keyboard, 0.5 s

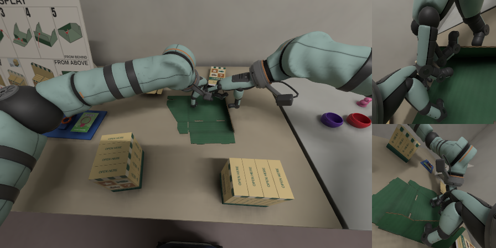R 95 289 295, -20 98 6, -94 -21 27, 30, tips 12 10 91, 13 68 91, 6 37 63. L 43 327 359, 6 100 4, -47 6 -88, 30, tips 13 -10 91, 13 -69 91, 5 -37 62. Base. Head 3 29. Camera 329, -2 79 61, 100 2 0

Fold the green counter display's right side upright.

R> a18 f20 k1 l4 x1 thumb 0 -1 -1 L> z3
